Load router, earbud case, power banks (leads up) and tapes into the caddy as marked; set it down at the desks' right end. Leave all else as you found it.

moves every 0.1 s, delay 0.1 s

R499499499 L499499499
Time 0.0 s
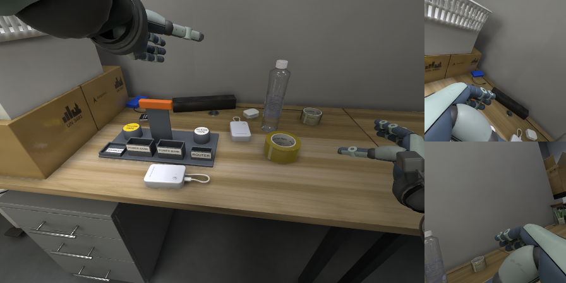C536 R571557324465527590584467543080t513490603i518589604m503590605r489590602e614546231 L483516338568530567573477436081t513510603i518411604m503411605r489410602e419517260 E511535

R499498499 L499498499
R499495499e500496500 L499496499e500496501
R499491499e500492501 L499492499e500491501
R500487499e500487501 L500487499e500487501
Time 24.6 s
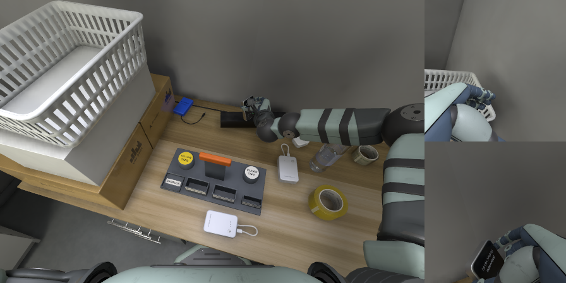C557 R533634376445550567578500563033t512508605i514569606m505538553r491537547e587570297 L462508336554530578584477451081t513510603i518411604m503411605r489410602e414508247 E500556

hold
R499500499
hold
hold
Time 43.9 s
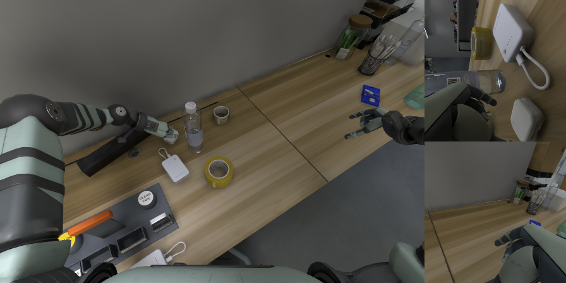C557 R599612333450582529551501586048t512498605i512581605m505537562r491534555e583519270 L454657360524582552409500541043t513499605i513423606m505463562r492467555e418568301 E500556

hold
L501504501
L502510503500499500500
L503514504
L502515505500499501500
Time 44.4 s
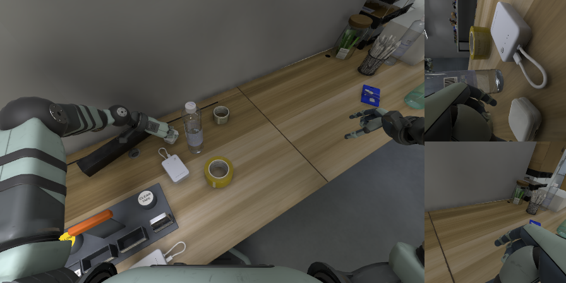C557 R599612333450582529551501586048t512498605i512581605m505537562r491534555e583520271 L454660361524582552409500541043t513499605i513423606m505463562r492467555e418572302 E500556

L502514504
L501511502500499500500
L501507501
L500504501
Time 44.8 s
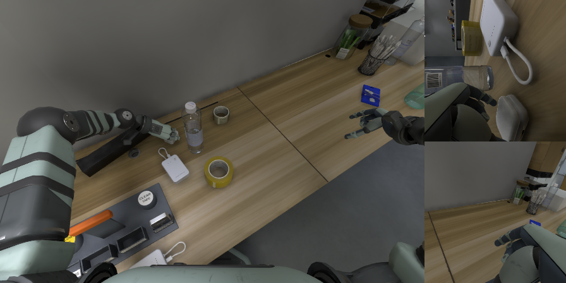C557 R599612332450582529551501586048t512498605i512581605m505537562r491534555e583519270 L455665363523582552408500540043t513499605i513423606m505463562r492467555e419578302 E500556

L500502500
hold
hold
hold
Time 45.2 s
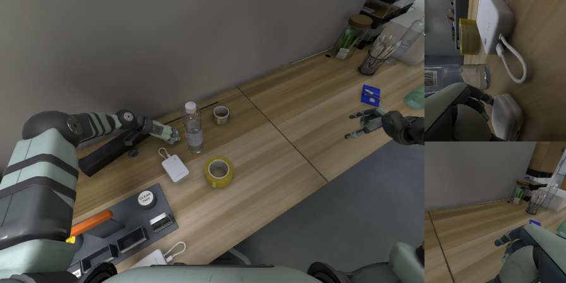C557 R599612332450582529551501586048t512498605i512581605m505537562r491534555e583519270 L455666363523582552408500540043t513499605i513423606m505463562r492467555e419579302 E500556

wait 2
Lt500496500i500504500
Lt500492500i500507500
Lt500489500i500510500
Lt500490500i500510500
Lt500496500i500505500
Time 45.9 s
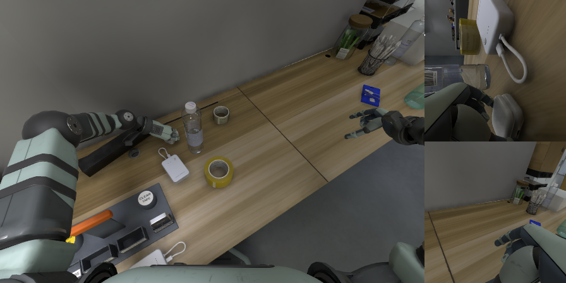C557 R599612332450582529551501586048t512498605i512581605m505537562r491534555e583519270 L455666363523582552408500540029t513490605i513432606m505463562r492467555e420579302 E500556

Lm500500499
Lt501494499i501507499m500500497r500500498
Lt501490499i501510499
L500498499m500500497r500500497
L500496498t501487498i501513498m500500497
L500493498i501513498r500500498
